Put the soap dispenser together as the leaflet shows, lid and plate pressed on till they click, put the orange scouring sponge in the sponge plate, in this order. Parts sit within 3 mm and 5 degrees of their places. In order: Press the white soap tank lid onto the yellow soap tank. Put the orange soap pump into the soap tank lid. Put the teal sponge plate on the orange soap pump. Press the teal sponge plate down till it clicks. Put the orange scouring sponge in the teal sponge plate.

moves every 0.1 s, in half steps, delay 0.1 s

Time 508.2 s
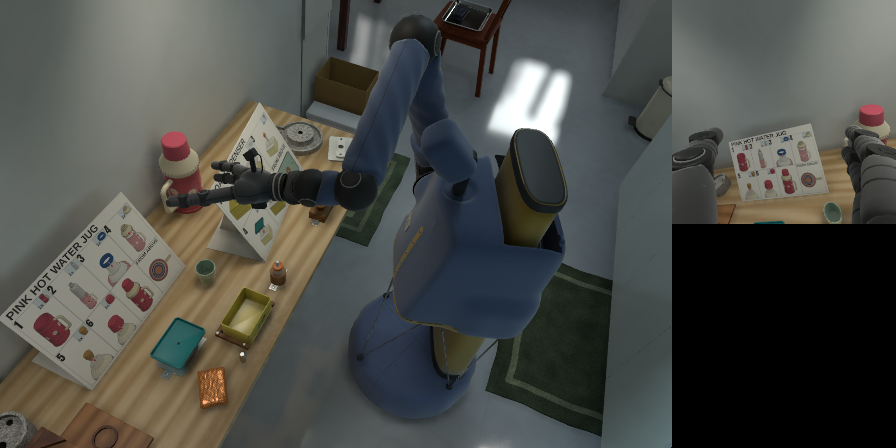C552 R440711438406527521531538587152t500408677i515590678m485590678e559663517

R503498499
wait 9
B500500495
B500500482
B500500466
B500500452
B500500441
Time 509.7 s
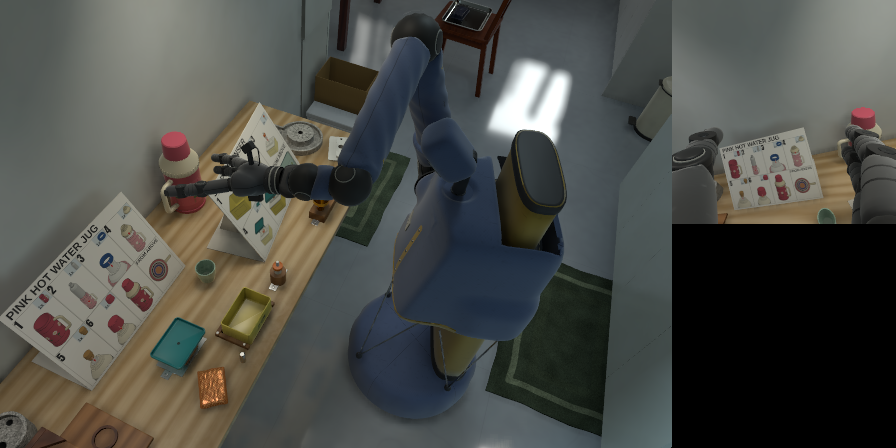C552 R438711448407527527536538585152t500408677i515590678m485590678e560663520

B500500436
B500500436
B500500440
B500500450
B500500464
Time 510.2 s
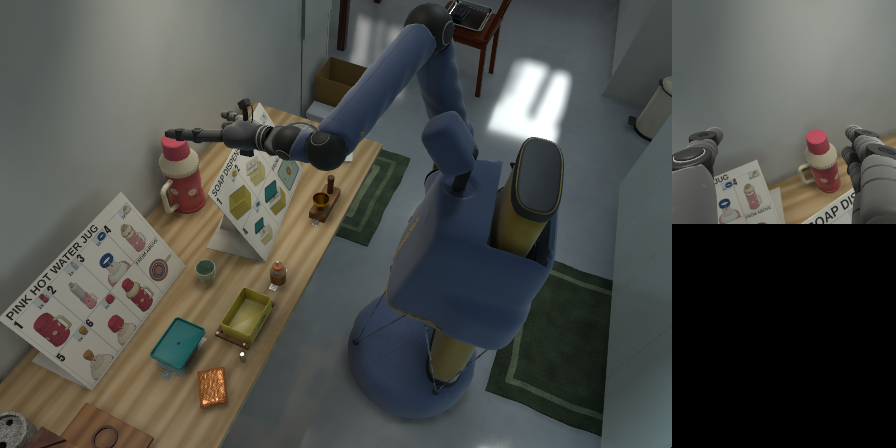C552 R433710490416527547554538575152t500408677i515590678m485590678e569663533

B500500481
hold
hold
hold
hold
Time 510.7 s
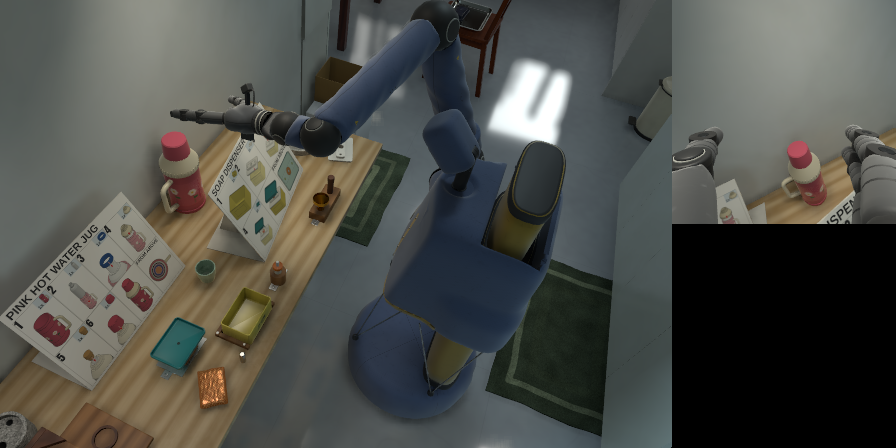C552 R433711503419527553559538571152t500408677i515590678m485590678e572663536

R503498499t500501500i500499500m500499500
R507502503497500496500t500509500i500491500m500491500e506496505
R513508510494498495500t500512500i500488500m500488500e520490514
R525516523489496490500t500511500i500489500m500489500e530486534
R535528534484494483500t500509499i500490499m500490499e523488568
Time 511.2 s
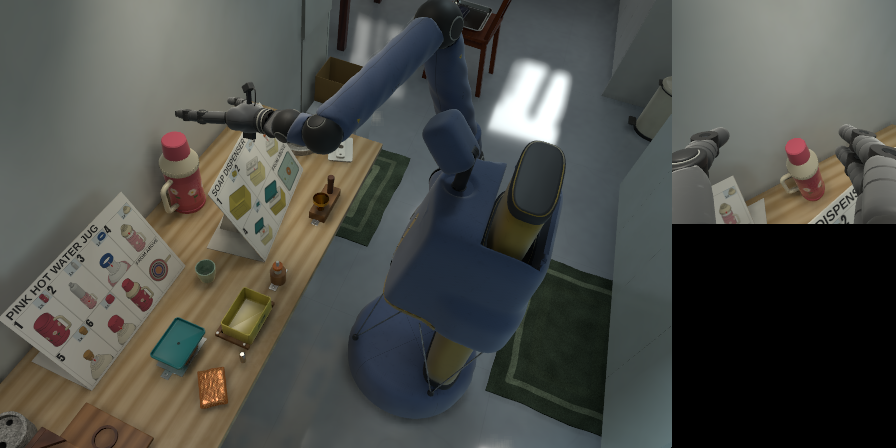C552 R435712505420531551560539570139t500418677i515580679m485580679e574662537

R544540547476494475500t500507500i500489500m500489500e513492608
R551550560472494471500t500506500i500489500m500489500e507498639
R557554567468494469500t500506500i500489500m500489500e506508654
R560556569466494468500t500507500i500489500m500489500e507520656
R563558568466496468500t500507500i500489500m500489500e506528654
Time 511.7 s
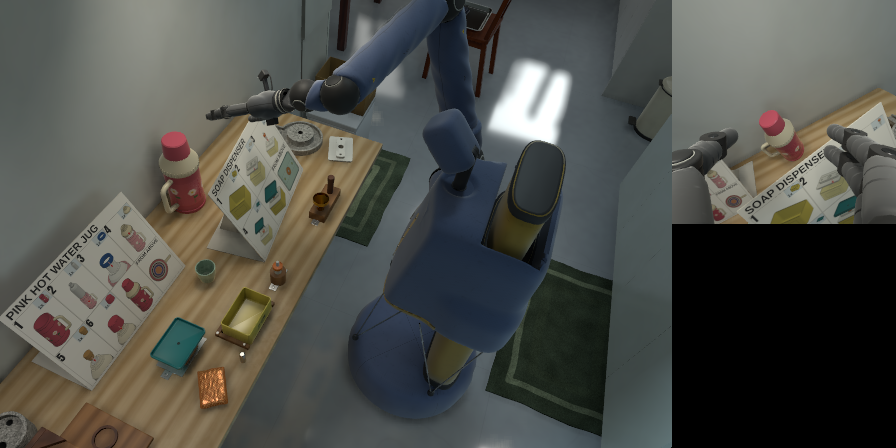C552 R448726520428559535565541564112t500429677i515564678m485564678e579660567

R561560567466498468500t500508500i500489500m500489500e505536647
R559560566468500469500t500509500i500489500m500489500e507544639
R559560566472502471500t500509500i500488496m500488496e509550630
R561562567474504475500t500509500i500488491m500488491e513552621
R561562567476506475500t500509500i500488486m500488486e516552614
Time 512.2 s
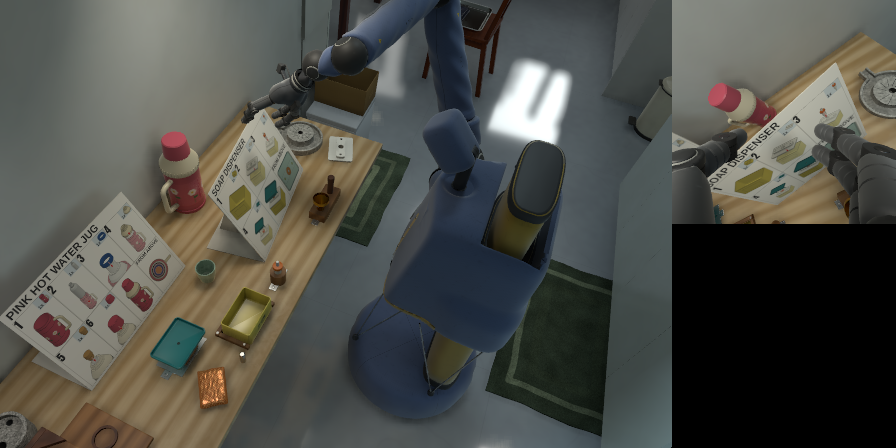C552 R465744538445583514575540553082t500441677i515546676m485546676e583670606

R561562567479510479500t500509500i500489486m500489486e522552603
R561562567482512482500t500511493i500496492m500496492e524552593
R562562565487516485500t500512488i500497495m500497495e530548581
R562564565493518488500t500512484e532542568
R563564563496520489500t500511491e533538560
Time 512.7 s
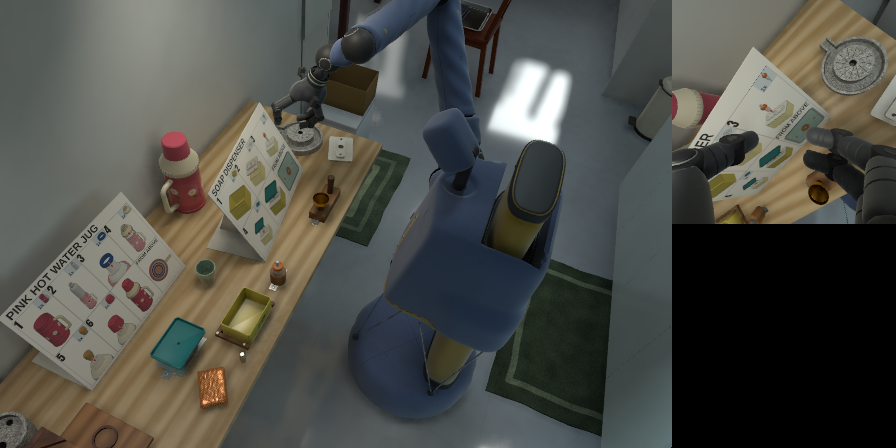C552 R483762557460591504586536537053t500459669i515534661m485534661e591683632

R561562562499520493500t500511499i500492497m500492497e533534551
R561562562502522492500t500498502i500500501m500500501e531530546
R563562563502522490500t500499497i500500501m500500501e530530543
R560562564502520487500t500504495i500497499m500497499e532530540
R558562563499518484500t500500496i500502500m500502500e547516527
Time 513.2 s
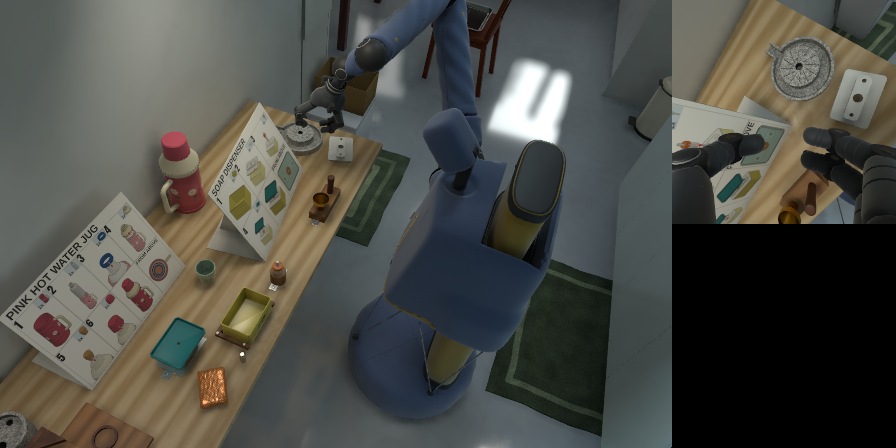C552 R500781576467594510593530519043t500466661i515531660m485531660e600693646

R558560563496516480500e548518530
R560560564492514479500e537538544
R559560566491512478500e530554554
R558562565490512475500e526558552
R552556558490510475500e521554543
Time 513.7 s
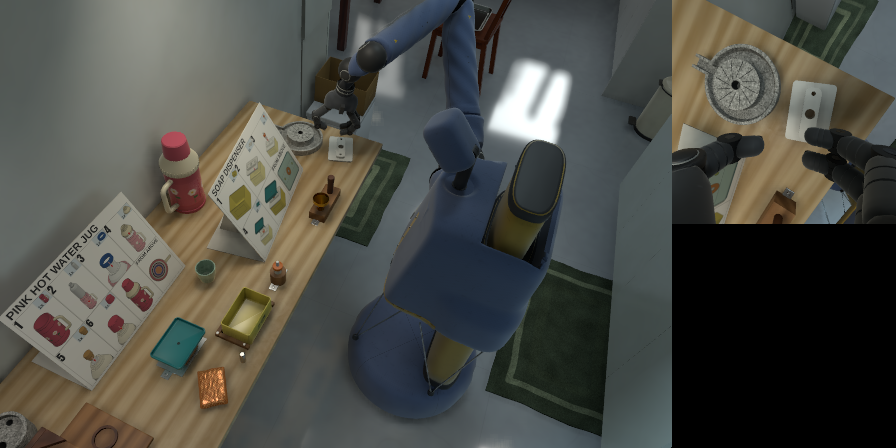C552 R517799595486599506599513504044t500466659i515533660m485533660e612702657

R544550547491506478500e518548537
R528546529493504486500e506538529
R513544510
R504534502
R501522498501500498500
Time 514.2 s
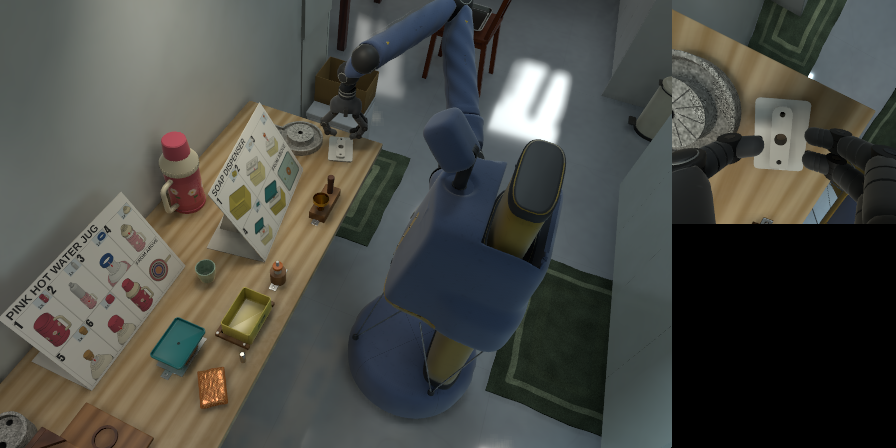C552 R525813604500600500600500499045t500466659i515533660m485533660e615713666

R501510498
hold
hold
hold
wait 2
R502494496
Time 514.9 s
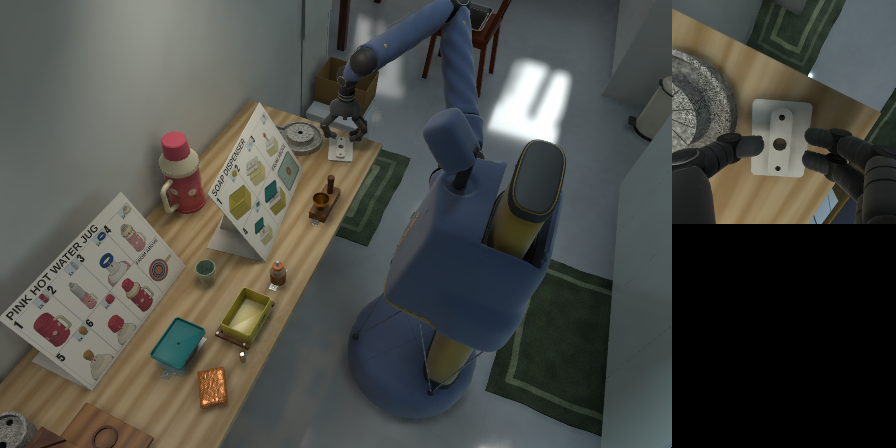C552 R525815604501600500600499499045t500466659i515533660m485533660e613715667

hold
hold
hold
R500504491i500501500m500501500
R500512487502502501500
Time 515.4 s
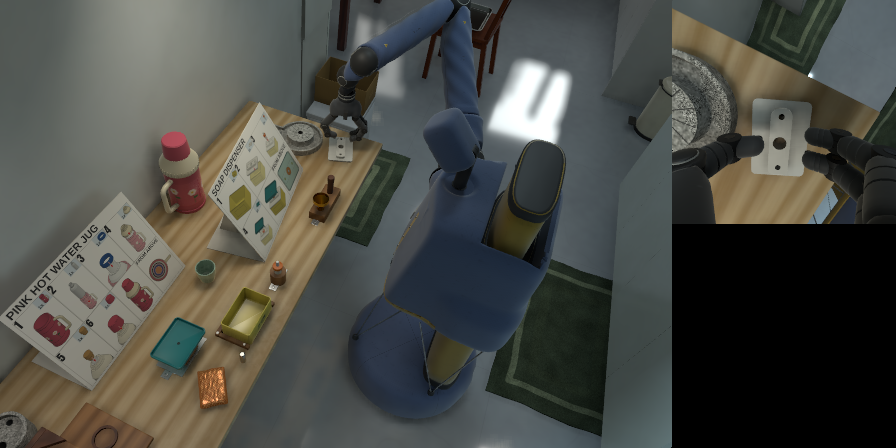C552 R525815604500600500600500499045t500466659i515533660m485533660e613715667

R498524481
R500530478500502500500
R500530482500502500500e487510505
R500526491t500502500i500496500m500496500e495510506
R503520495t500510500i500488500m500488500
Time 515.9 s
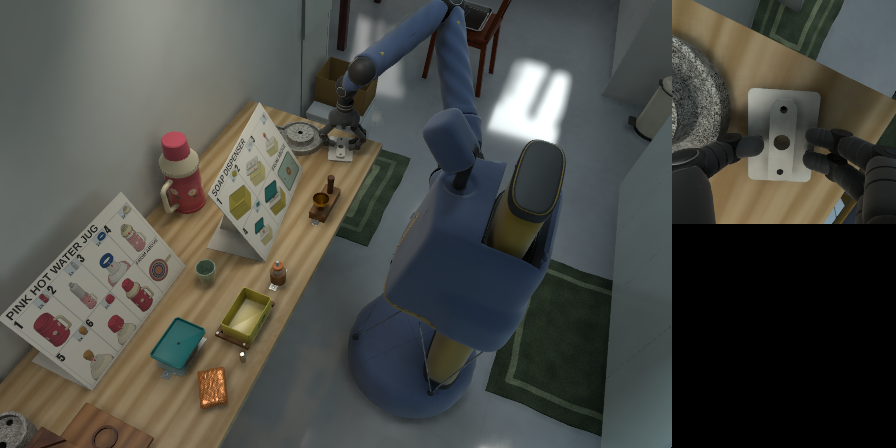C552 R525823600500600501600500497045t500465659i515534660m485534660e608715667

R502516496t500513500i500488500m500488500
R501508498t500512500i500488500m500488500
Rt500500499i500500499m500500499
Rt500504496i500496497m500496497
Rt500511493i500492495m500492495
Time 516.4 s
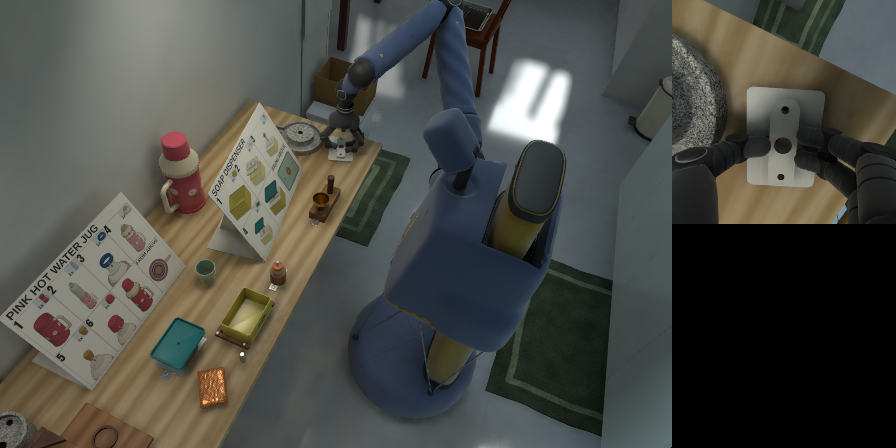C552 R524825600500600500600500497028t500473658i515523659m485523659e607716667

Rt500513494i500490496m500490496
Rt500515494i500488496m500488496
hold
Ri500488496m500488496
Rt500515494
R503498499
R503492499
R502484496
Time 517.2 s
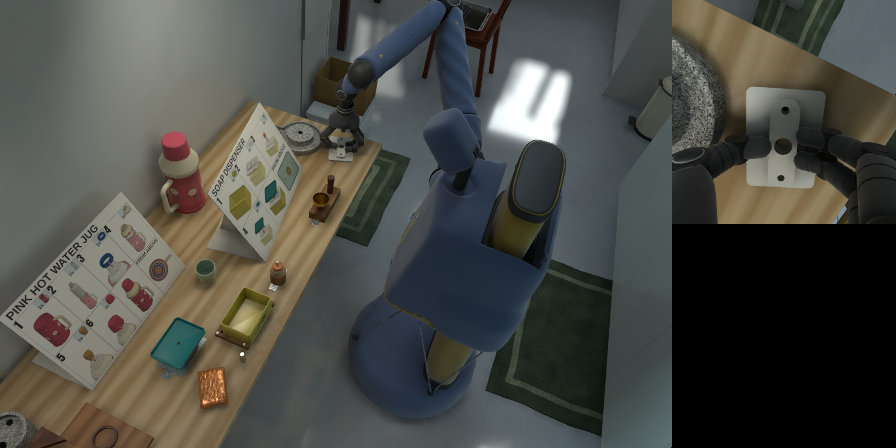C552 R525825600500600500600500497026t500474657i515523659m485523659e607717667

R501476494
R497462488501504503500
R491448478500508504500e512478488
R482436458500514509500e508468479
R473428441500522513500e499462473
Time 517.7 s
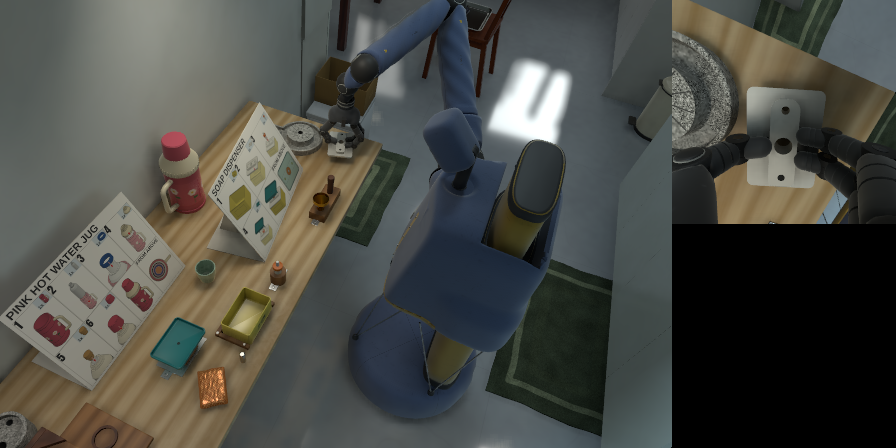C552 R523815597497600500600503493026t500475657i515523659m485523659e609713665

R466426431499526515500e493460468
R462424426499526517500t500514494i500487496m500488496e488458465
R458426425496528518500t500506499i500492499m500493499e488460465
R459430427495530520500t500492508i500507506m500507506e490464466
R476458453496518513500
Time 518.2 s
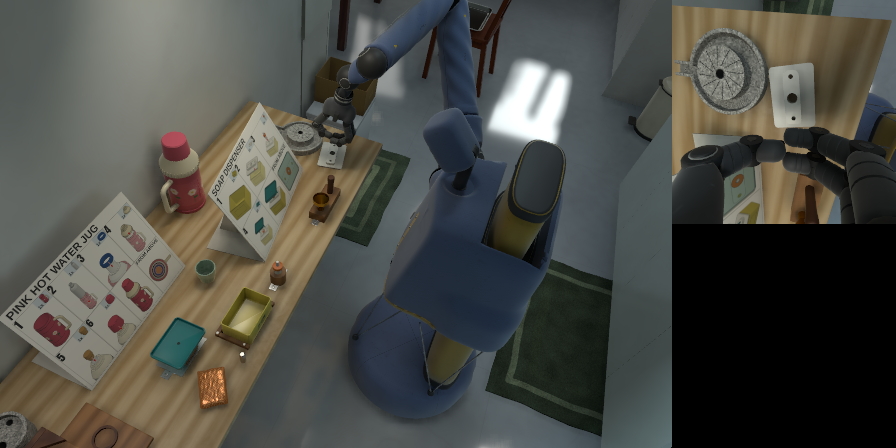C552 R512795577482598502593518467000t500491651i515508655m485509655e605699654

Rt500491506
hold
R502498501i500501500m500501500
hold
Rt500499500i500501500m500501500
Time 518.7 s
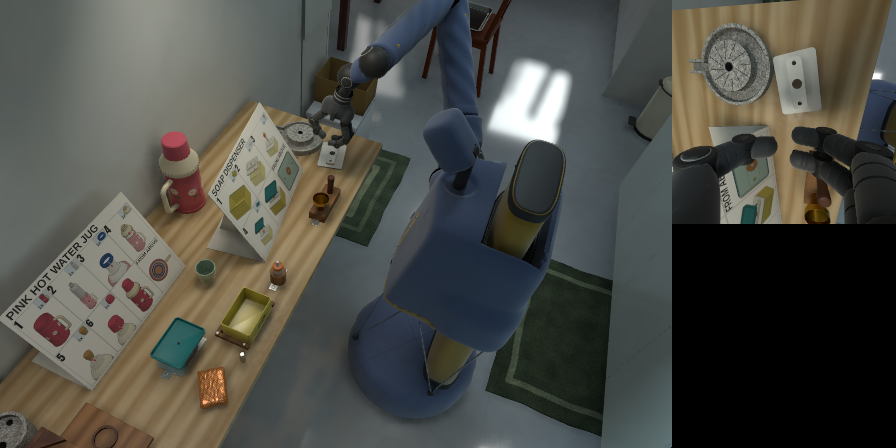C552 R510792574478598502590521463015t500481659i515518660m485518660e605697651

R503504499501498498500t500491500i500509500m500509500
R505512504500496496500t500486500i500514500m500514500
R509528513500492491500t500488500m500512500
R514544522502488487500
R516556527501484485500e487528523
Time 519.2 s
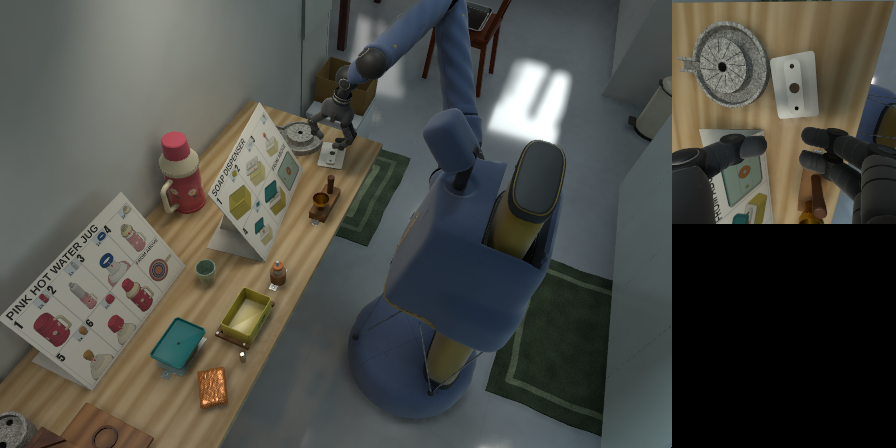C552 R512797576483599501593516467040t500468659i515530660m485530660e603699653

R518560531500482482500e485528522
R518560531501482483500e480528519
R516554527501484483500e479526516
R513542519502488487500e481520511
R510526511502492492500e490512506
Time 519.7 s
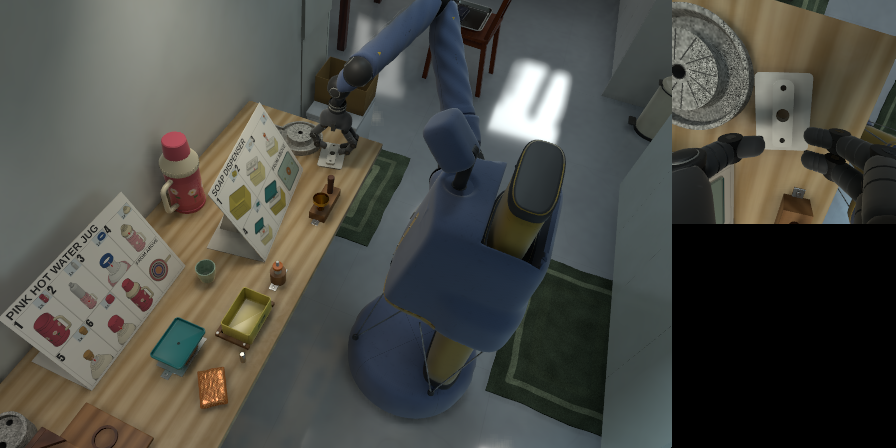C552 R516813585499600499598501482043t500467659i515532660m485532660e598705658

R506512505
hold
hold
R499504497
R498512499
R496522500501500498500
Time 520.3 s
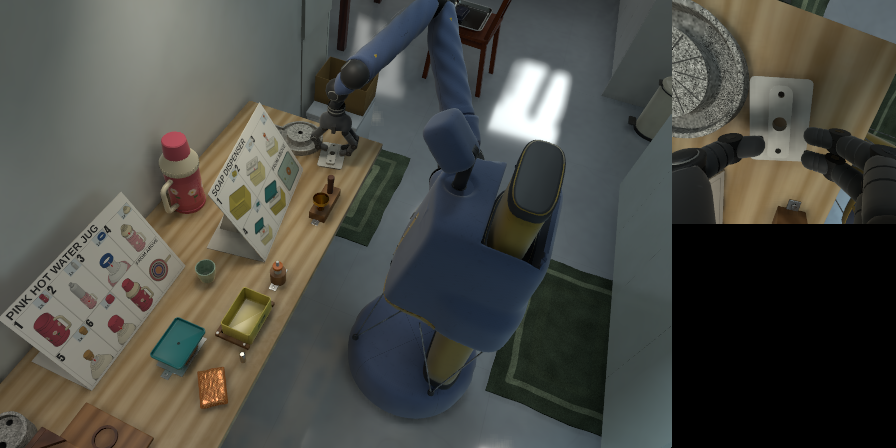C552 R517816586501600500599499485043t500467659i515532660m485532660e596707658

R496526500
R496526498
R501524498t500506500i500496500m500496500
R502520496t500514500i500488500m500488500
R502514496i500488500m500488500
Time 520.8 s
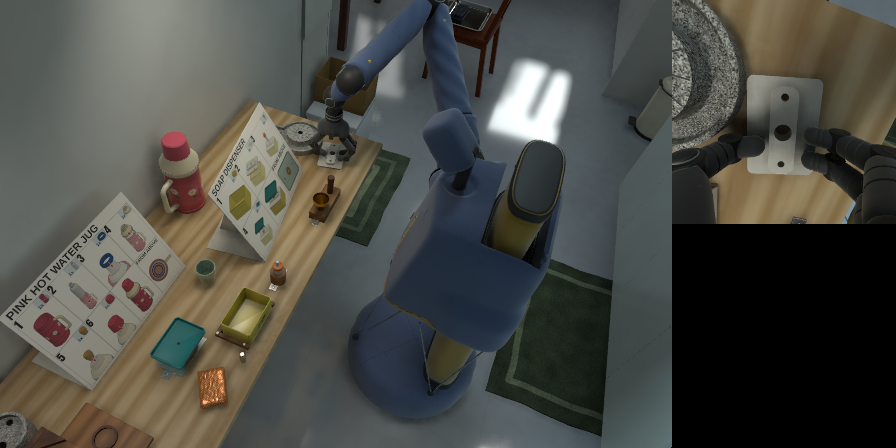C552 R516824587502600500599498485041t500468659i515531660m485531660e592710660

Rt500499500i500500499m500500499
Rt500503497i500498497m500498497
R503510499t500509494i500493495m500493495
Rt500513494i500490495m500490495
R504504497i500490497m500490497
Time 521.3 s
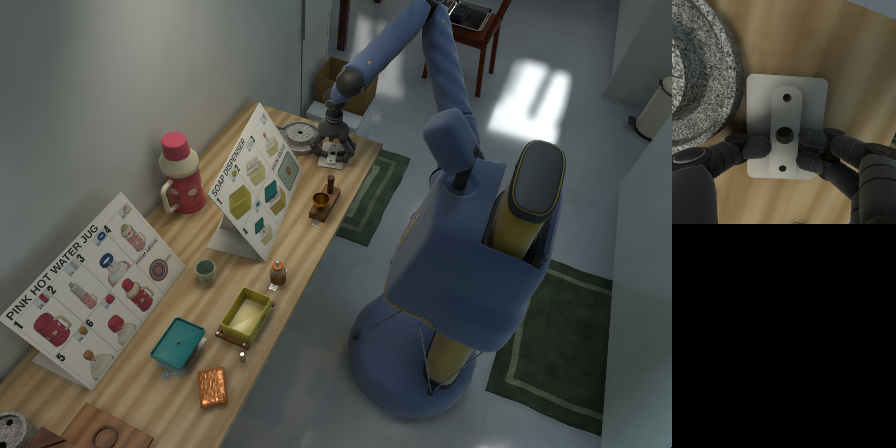C552 R516825587502600500599498485028t500475656i515525658m485525658e591711660

Rt500513495i500488496m500488496
hold
Rt500514495
Rm500488496
R503500499e504500502
R504494497e506498501
R504488497e508498502
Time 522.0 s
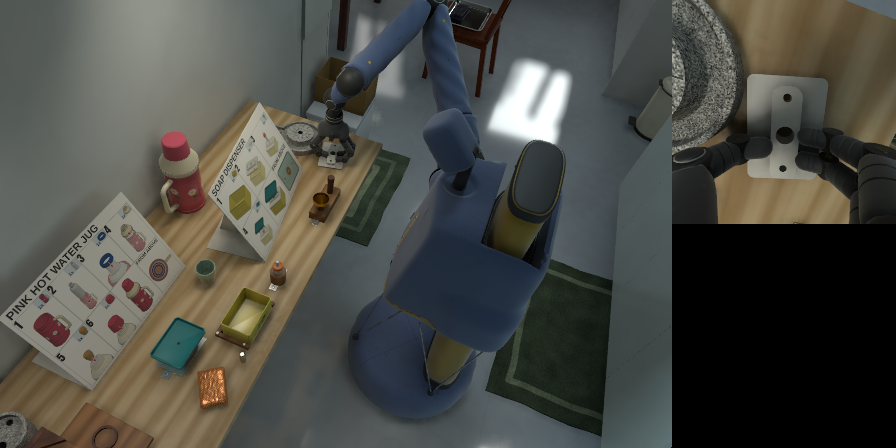C552 R516825587501600500599499485026t500476657i515524659m485524659e592711660

R504480497e511496501
R504468495e517490501
R505458494500500500500e523486498
R502450490499504502500e524486496
R497446483499508506500e524486496
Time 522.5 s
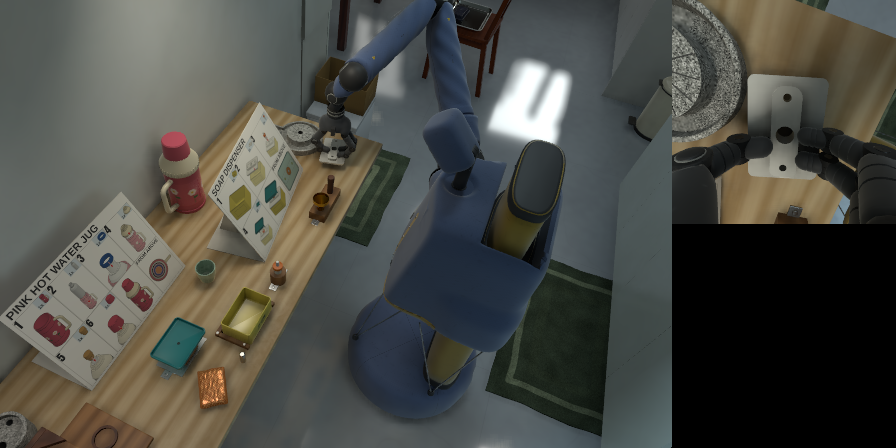C552 R517818586501600500599499484026t500476657i515524659m485524659e595708659

R486440473499514511500e521482492
R480434464498520514500e521480488
R475428459499522517500
R476430458499522517500
R476432453496522518500
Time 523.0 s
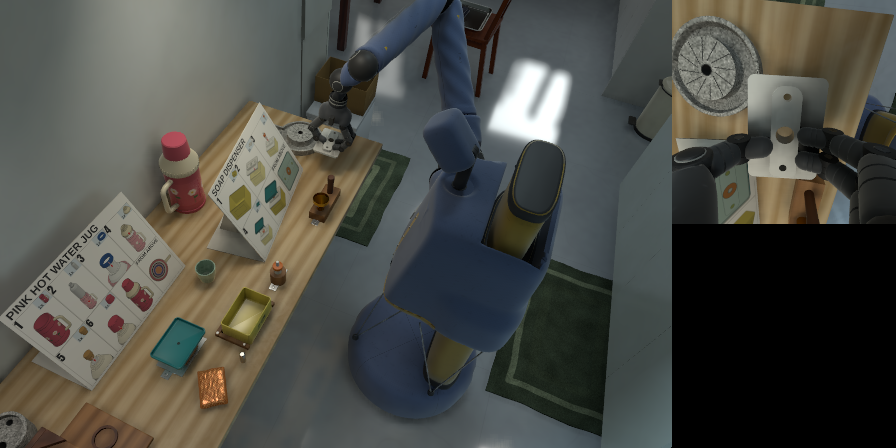C552 R512800578489599499594511468026t500476657i515524659m485524659e600701655

R473436450496524518500e508476479
R474442448498524519500e504470473
R475446446498524519500e499472473
R478456454497520516500e498480477
R482466463498516513500
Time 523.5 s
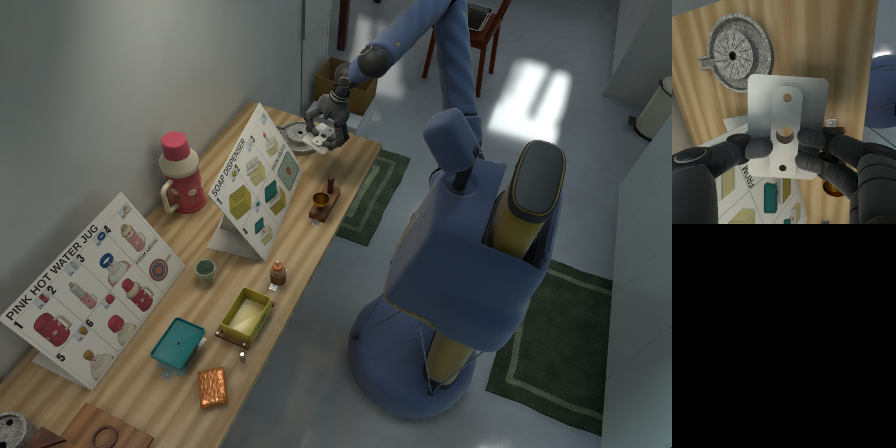C552 R504784565472596501581525447026t500476657i515524659m485524659e601693646

R490478475498510510500
R494486484499506506500
R500492491
hold
hold
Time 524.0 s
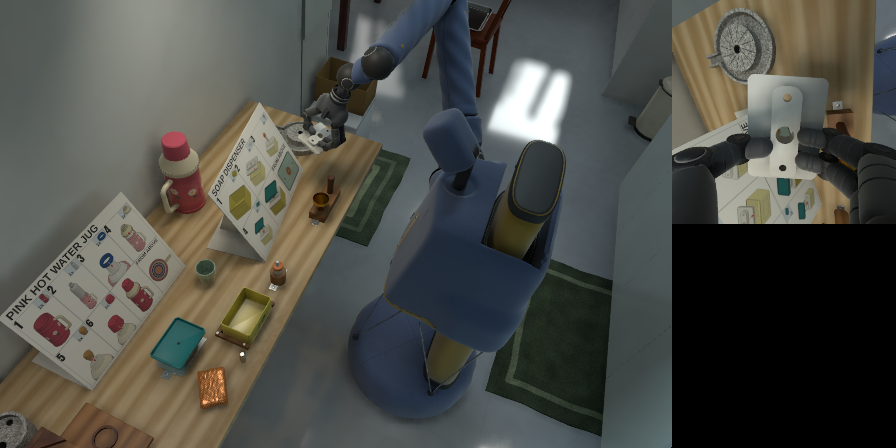C552 R502780560466594503576529441026t500476657i515524659m485524659e600689642

R501498498
hold
B500500506
B500500517
B500500529
B500500540
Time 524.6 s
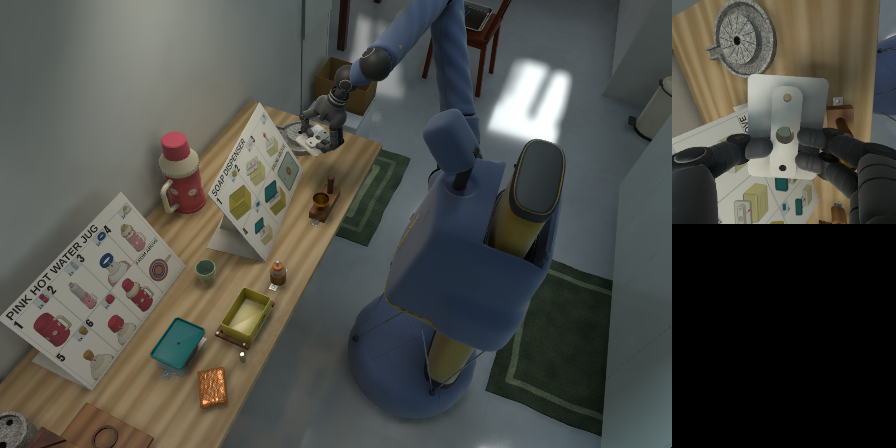C552 R499780556466594501578529444026t500476657i515524659m485524659e596689642

B500500550
B500500559
B500500566
B500500572
B500500575
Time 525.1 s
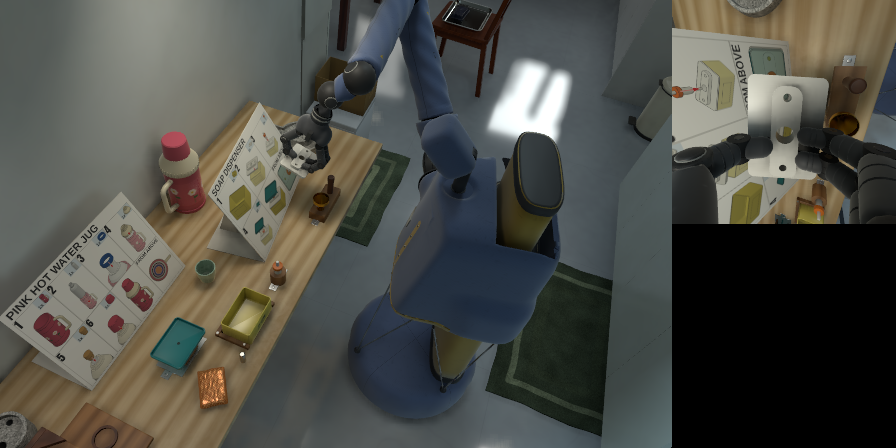C552 R488780529467594494588529462026t500476657i515524659m485524659e566689634

B500500576
B500500575
B500500573
B500500568
B500500560
